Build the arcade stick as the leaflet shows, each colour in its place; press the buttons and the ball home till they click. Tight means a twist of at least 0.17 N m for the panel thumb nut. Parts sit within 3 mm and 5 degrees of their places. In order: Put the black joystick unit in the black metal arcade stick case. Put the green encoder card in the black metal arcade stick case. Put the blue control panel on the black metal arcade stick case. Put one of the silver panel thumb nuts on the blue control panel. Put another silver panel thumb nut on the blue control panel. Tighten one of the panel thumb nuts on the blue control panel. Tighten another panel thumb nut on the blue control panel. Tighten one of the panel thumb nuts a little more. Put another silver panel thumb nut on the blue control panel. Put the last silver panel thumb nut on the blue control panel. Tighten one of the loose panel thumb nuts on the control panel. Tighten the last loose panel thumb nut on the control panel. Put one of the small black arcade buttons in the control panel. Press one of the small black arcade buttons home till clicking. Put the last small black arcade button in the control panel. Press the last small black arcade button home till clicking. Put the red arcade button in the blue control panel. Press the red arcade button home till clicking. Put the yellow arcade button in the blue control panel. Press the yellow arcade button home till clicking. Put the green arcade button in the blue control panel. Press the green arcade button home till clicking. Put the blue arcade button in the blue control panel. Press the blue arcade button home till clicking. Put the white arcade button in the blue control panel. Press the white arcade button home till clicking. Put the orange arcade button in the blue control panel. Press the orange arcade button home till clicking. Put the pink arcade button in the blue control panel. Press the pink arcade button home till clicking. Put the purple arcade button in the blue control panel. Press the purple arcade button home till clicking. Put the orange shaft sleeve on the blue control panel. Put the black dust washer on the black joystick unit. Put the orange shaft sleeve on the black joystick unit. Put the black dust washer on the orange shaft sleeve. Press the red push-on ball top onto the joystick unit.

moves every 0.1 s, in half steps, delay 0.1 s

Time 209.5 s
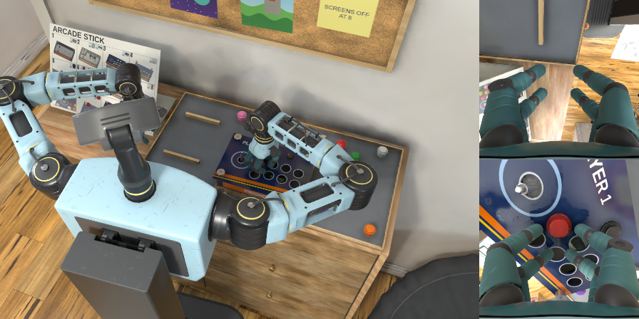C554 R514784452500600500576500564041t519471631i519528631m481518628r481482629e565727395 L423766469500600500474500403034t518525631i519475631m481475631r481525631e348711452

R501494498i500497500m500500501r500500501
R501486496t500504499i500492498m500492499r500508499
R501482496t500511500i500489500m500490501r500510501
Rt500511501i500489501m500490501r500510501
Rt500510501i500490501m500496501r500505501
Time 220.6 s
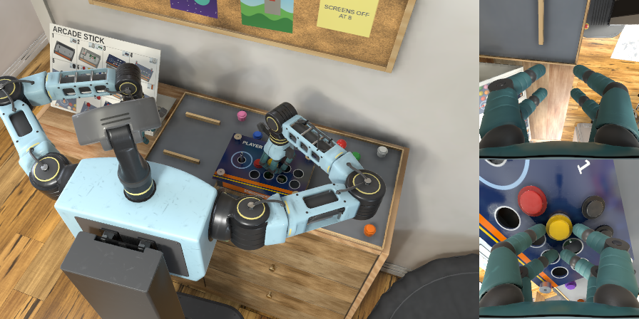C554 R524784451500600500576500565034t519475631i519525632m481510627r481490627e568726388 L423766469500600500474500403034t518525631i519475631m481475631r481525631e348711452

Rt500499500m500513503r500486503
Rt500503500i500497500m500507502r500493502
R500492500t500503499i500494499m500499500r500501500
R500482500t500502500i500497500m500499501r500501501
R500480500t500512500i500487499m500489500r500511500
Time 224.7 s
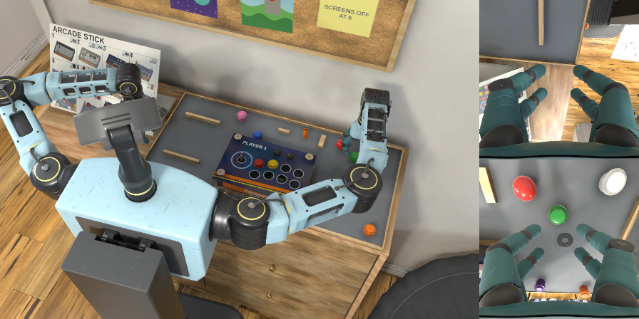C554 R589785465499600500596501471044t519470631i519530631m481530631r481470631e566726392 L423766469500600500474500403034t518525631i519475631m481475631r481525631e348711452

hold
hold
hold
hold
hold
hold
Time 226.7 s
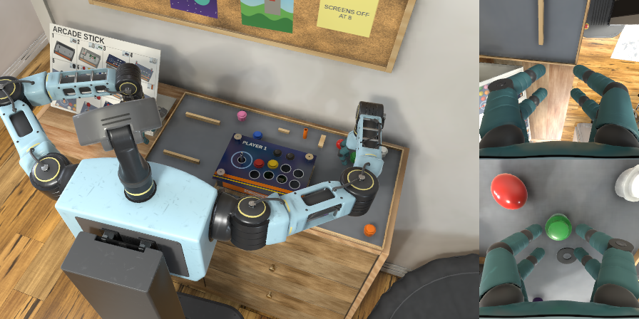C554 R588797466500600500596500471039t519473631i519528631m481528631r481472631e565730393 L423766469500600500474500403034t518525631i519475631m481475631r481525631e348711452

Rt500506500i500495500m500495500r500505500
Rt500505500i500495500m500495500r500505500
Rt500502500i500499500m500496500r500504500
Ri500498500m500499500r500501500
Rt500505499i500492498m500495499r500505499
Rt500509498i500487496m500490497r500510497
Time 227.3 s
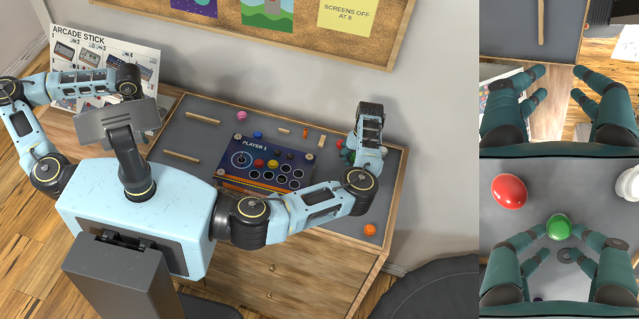C554 R588797466500600500596500471031t519477631i519524631m481521631r481479631e565730393 L423766469500600500474500403034t518525631i519475631m481475631r481525631e348711452

Rt500511497i500484495m500487496r500513496
Rr500510496
Rt500511497i500483495m500493498r500507498
hold
hold
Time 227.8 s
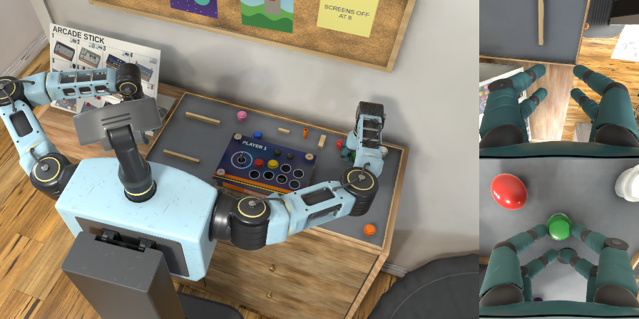C554 R588797466500600500596500471028t519478631i519523631m481509627r481492627e565730393 L423766469500600500474500403034t518525631i519475631m481475631r481525631e348711452

hold
R496484499e499488502
R491466495500498500500
R470444489500490500500
R445428480500480500500
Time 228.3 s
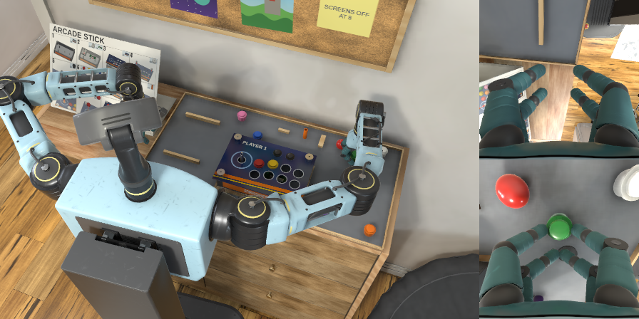C554 R588794466500600500596500471028t519479631i519523631m481508627r481493627e566729392 L423766469500600500474500403034t518525631i519475631m481475631r481525631e348711452

R419422472500470500500t500510497i500484495m500501500r500499500
R400422464499462502500
R390424462499458502500
R387426460498456501500
R385428460498456501500i500483494m500499499r500501499
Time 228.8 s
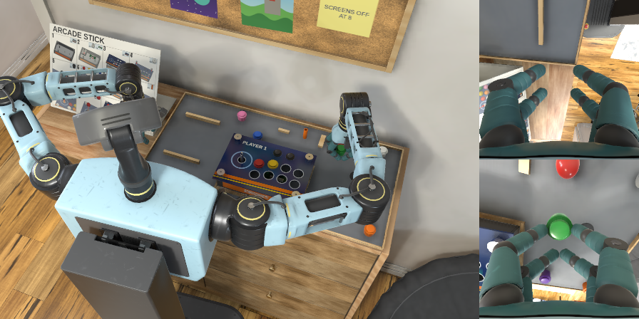C554 R572780460501600501600499492028t519479631i519523631m481508627r481492627e569724384 L423766469500600500475500403034t518525631i519475631m481475631r481525631e348711452

R385428460498456501500
R383428457498456501500
R383428457498456501500
R383428457498456501500e499478504 Le502498501
R387436458498456501500
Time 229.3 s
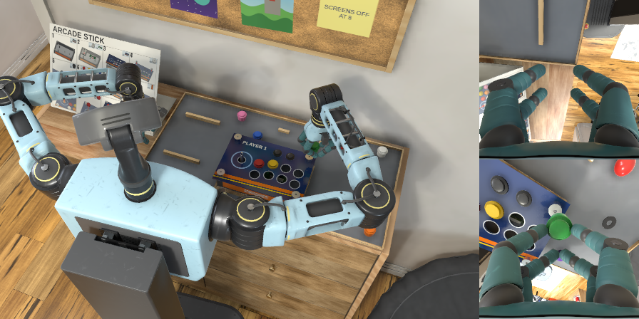C554 R550767453501600501598499521028t519479631i519523631m481508626r481493626e570722379 L423766469500600500474500403034t518525631i519475631m481475631r481525631e348711452

R400474464499460502500
R417522469498468501500
R445570480
R470598489499488504500
R487596494
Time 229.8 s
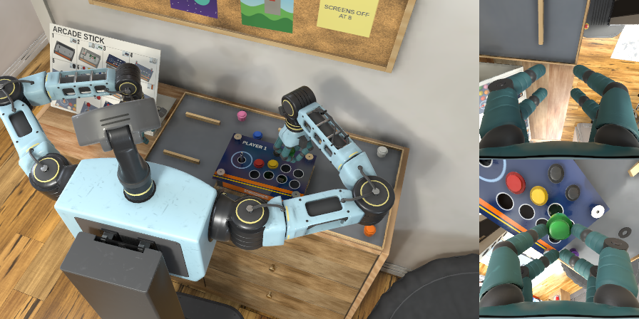C554 R534767447501600500591499541028t519479631i519523631m481508626r481493626e570720380 L422766469500600500474500403034t518525631i519475631m481475631r481525631e348711452

R495578494
R497548495
R499524498500500500500
hold
R498502499
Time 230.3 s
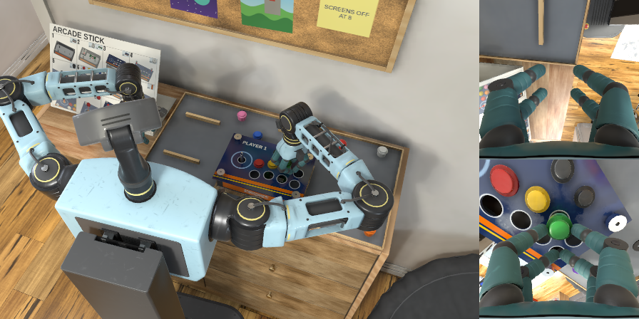C554 R533779447500600500590500543028t519479631i519523631m481508626r481493626e570724379 L423766469500600500474500403034t518525631i519475631m481475631r481525631e348711452

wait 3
R499500498
R499502498
R499506498
R499510498
R499512498
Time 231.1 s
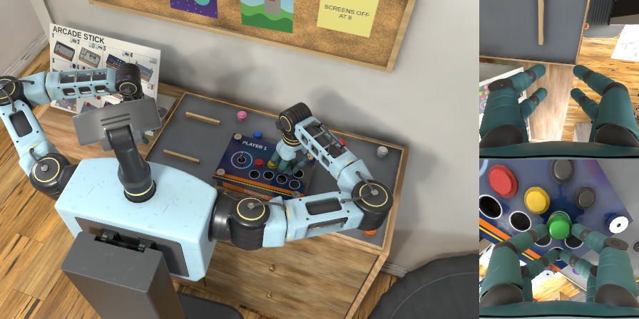C554 R533780447500600500590500543028t519479631i519523631m481508626r481493626e570724380 L423766469500600500474500403034t518525631i519475631m481475631r481525631e348711452

R499514498
R499514498
R499514498
R499510498
hold
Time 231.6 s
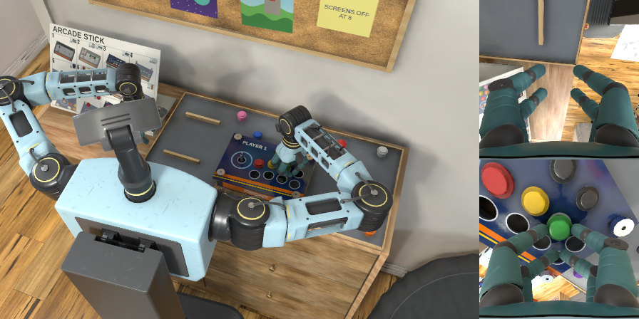C554 R533783447500600499590500543028t519479631i519523631m481508626r481493626e570725380 L423766469500600500474500403034t518525631i519475631m481475631r481525631e348711452

hold
hold
Rt500508498i500487496
Rt500503499i500495499
Rt500499500i500501500m500501500r500499500
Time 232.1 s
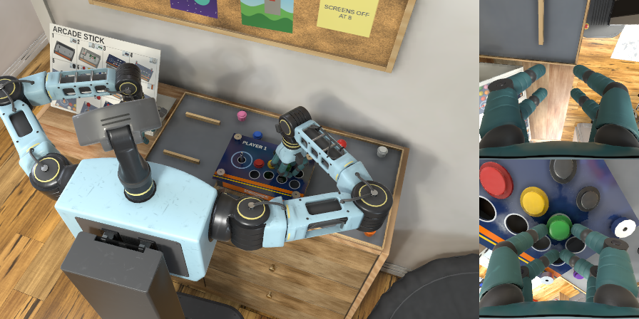C554 R533784447500600500590500543028t519479631i519523631m481508626r481493626e570725380 L423766469500600500474500403034t518525631i519475631m481475631r481525631e348711452

Rt500497500i500503500m500503500r500497500
Rt500495500i500505500m500506501r500494501
Rt500493500i500507500m500514503r500486503
Rt500496500i500503500m500515504r500485504
Rt500499500m500513503r500487503
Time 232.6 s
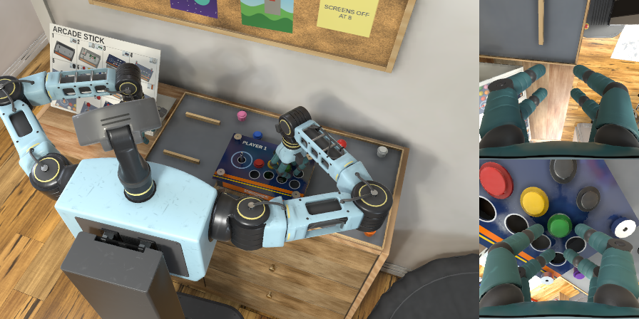C554 R533784447500600500590500543041t519472631i519529631m481516628r481484628e570725380 L423766469500600500474500403034t518525631i519475631m481475631r481525631e348711452

Rm500506502r500494502
R501492498t500504499i500494499m500497500r500503500
R501484498t500505500i500495500m500497501r500503501
Rt500512500i500488500m500489501r500511501
Rt500511500i500488500m500489500r500510500
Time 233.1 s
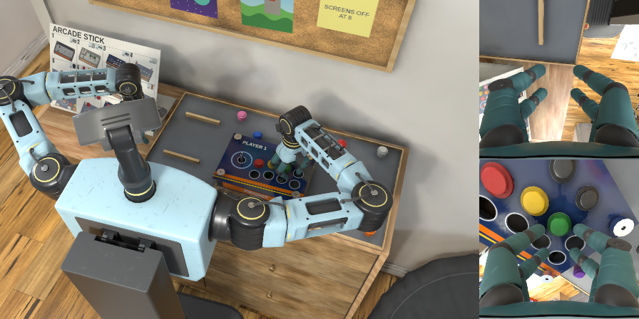C554 R533782447500600500590500543033t519476631i519525631m481522631r481479631e570725379 L423766469500600500474500403034t518525631i519475631m481475631r481525631e348711452

R499494498t500511500i500488500m500495500r500505500
Rt500505500i500495500m500495500r500504500
Rt499500500m500498500r500502500
Rt500503499i500494498m500492498r500508498
Rt501500500i500499500m500499500r500501500
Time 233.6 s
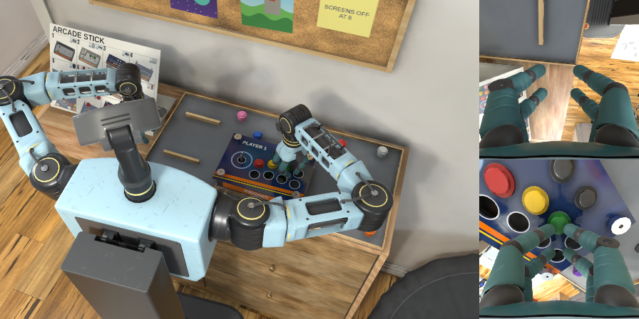C554 R533782447500600500590500543011t518486631i519514631m481512631r481487631e570725379 L423766469500600500474500403034t518525631i519475631m481475631r481525631e348711452

Rt500504499i500494498m500495498r500505498
Rt500507497i500490496m500491496r500508496
Rt500501500i500499500m500499500r500501500
R498504499t500502500i500496499m500496499r500504499
R498508499t500501502i500500502m500499502r500500502
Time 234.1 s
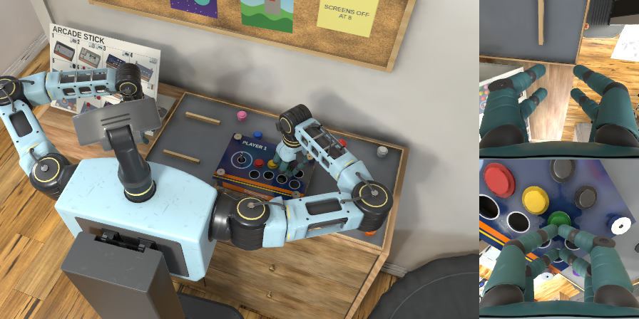C554 R533782447500600500590500543000t519491629i519507629m481507629r481492629e570725379 L423766469500600500474500403034t518525631i519475631m481475631r481525631e348711452

R499512498i500499502r500501502
R499514498t500503501i500499502m500498501r500502501
Rt500501500i500501500m500499500r500501500
Rt500504498i500494498m500493497r500507497
Rt500508496i500488495m500487494r500512494
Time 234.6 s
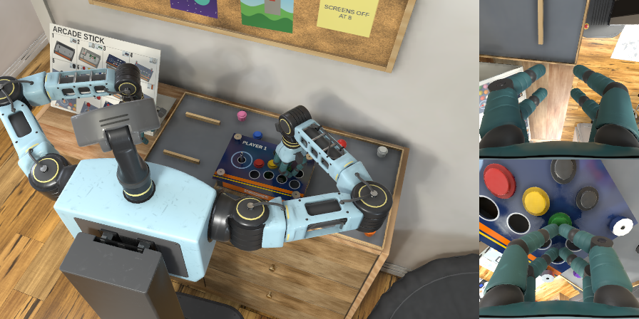C554 R533782447500600500590500543000t519493631i519507631m481507631r481493631e570725379 L422766469500600500474500403034t518525631i519475631m481475631r481525631e348711452

Rt500510495i500485493m500485492r500515492
Rt500509496
Ri500487494r500514493
R502508499m500486493
R502494499t500505498i500492497m500491496r500509496
R501478502498496499500t500498500i500502500m500501499r500499499
R494458521498478499500t500482501i500520501m500520500r500482500
R484446541500456500500t500477501i500525501m500524500r500477500e490482549
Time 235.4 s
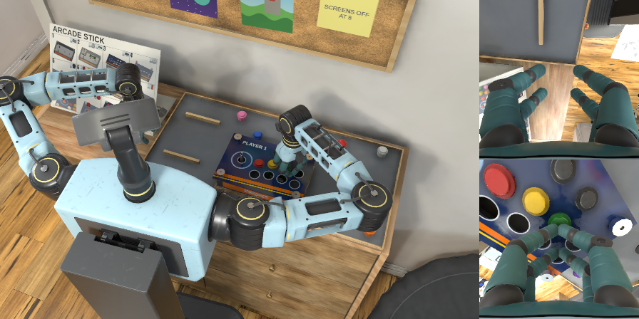C554 R533781447499600500590501544000t519492630i519506630m481506631r481492630e570725379 L423766470500600500474500403034t518525631i519475631m481475631r481525631e348711452

R472454560500434500500i500521501
R467470576501420498500
R465486584501412498500m500505500r500495500
R464494587501410498500
R464496587502408501500
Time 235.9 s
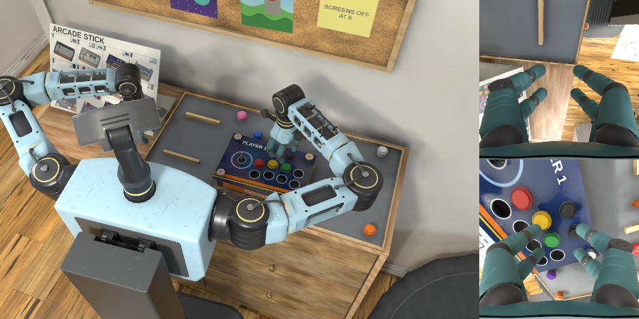C554 R528775460500600499562501579043t519470631i519529631m481529631r481471631e566723392 L423766469500600500474500403034t518525631i519475631m481475631r481525631e348711452

R464496587502408501500
R464496587502408501500
R464496587502408499500
R464496587504408499500e440496576
R464498587504406499500e437492571
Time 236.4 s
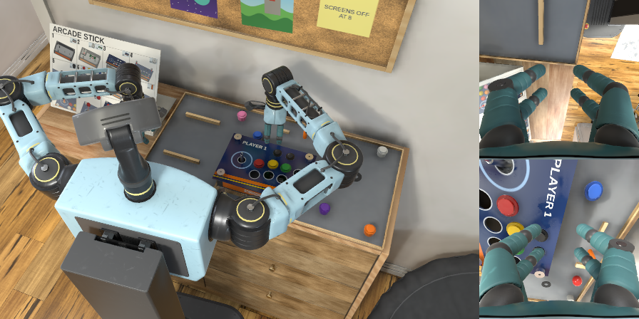C554 R521774477500600499505501600044t519470631i519530631m481530631r481470631e557724408 L423766469500600500474500403034t518525631i519475631m481475631r481525631e348711452

R466502588502406501500e430492569
R467514584502410501500
R473544569502426501500
R480576548502448499500
R490586526504470499500
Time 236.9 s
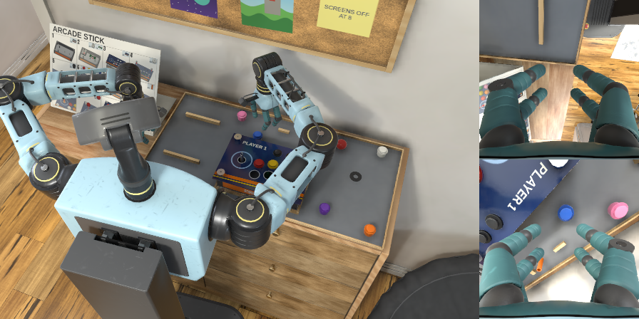C554 R515777493500600498450501587044t519470631i519530631m481530631r481470631e544723421 L422766469500600500474500403034t518525631i519475631m481475631r481525631e348711452

R495578511
R499552502
hold
hold
hold
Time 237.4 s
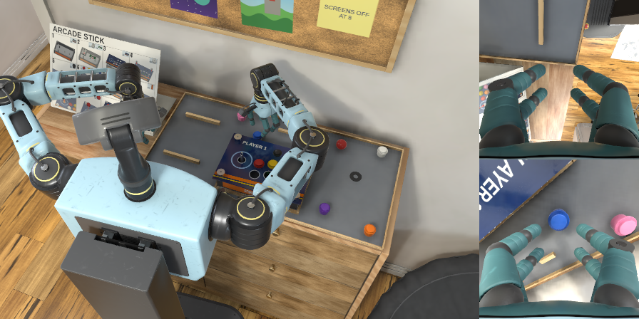C554 R514789496500600500442500582044t519470631i519530631m481530631r481470631e540729423 L423766469500600500474500403034t518525631i519475631m481475631r481525631e348711452

R501500496500500500500
hold
R501502496
R499516498
R498532499
R498542499
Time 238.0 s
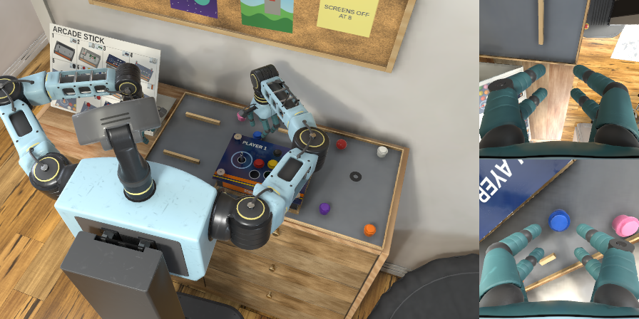C554 R514790496500600500442500582044t519470631i519530631m481530631r481470631e540729423 L422766469500600500474500403034t518525631i519475631m481475631r481525631e348711452

R499542498
hold
R499516496
hold
R501502496t500506500i500494500m500494500r500506500
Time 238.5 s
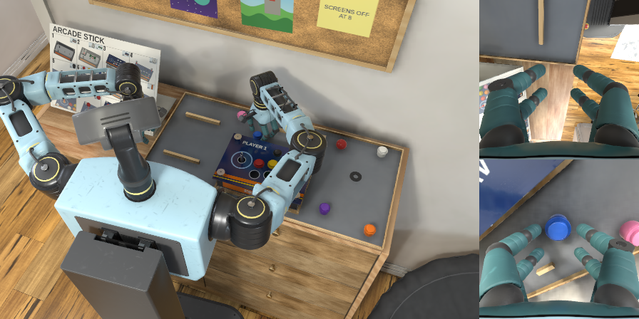C554 R514797496500600500442500582044t519470631i519530631m481530631r481470631e539732423 L422766469500600500474500403034t518525631i519475631m481475631r481525631e348711452

Rt500502500i500498500m500498500r500502500
Rt500505499i500492499m500493499r500507499
Rt500505500i500495500m500495500r500505500
Ri500495500
Rt500502500i500495500m500496500r500504500
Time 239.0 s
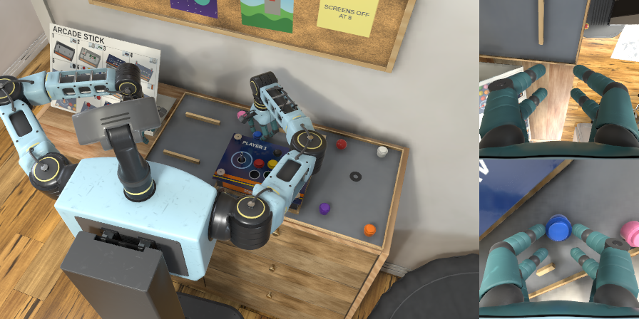C554 R514797496500600500442500582031t519476631i519524631m481523631r481477631e539733423 L422766469500600500474500403034t518525631i519475631m481475631r481525631e348711452

Rt500499500i500501500m500496501r500504501
Rt500504499i500496499m500497500r500503500
Rt500508498i500490497m500493498r500507498
Rt500511497i500484495m500488495r500512495
Rt500510497i500484495
Rt500511497i500482495m500491497r500508497
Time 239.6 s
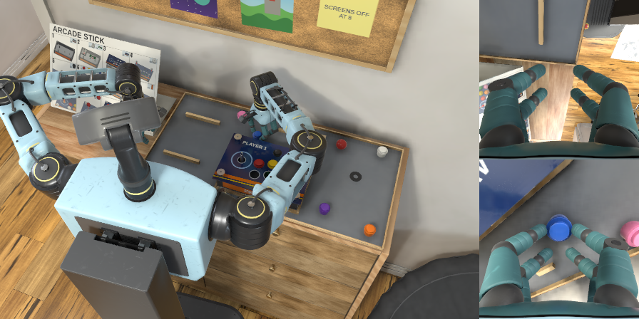C554 R514797496500600500442500582028t519478631i519523631m481515629r481485629e539733423 L422766469500600500474500403034t518525631i519475631m481475631r481525631e348711452

Rm500496499
hold
Ri500483494
hold
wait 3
R501498496
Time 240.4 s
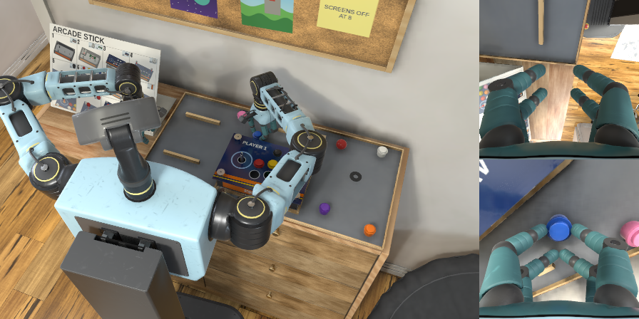C554 R514797496500600500442500582028t519478631i519522631m481507627r481492626e539733423 L422766469500600500474500403034t518525631i519475631m481475631r481525631e348711452

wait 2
R501484496
R501466496
R501440498e503468503
R501420498
R501406498
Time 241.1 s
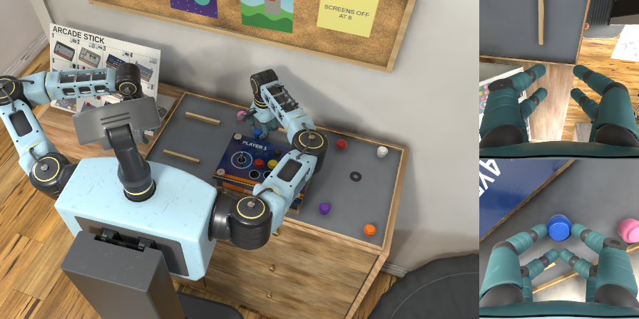C554 R514793495500600500442500582028t519478631i519522631m481507627r481492626e540731423 L422766469500600500474500403034t518525631i519475631m481475631r481525631e348711452

R502402492
R514408473500508500500
R529422450500518500500
R548446420500530500500
R563472400498540499500
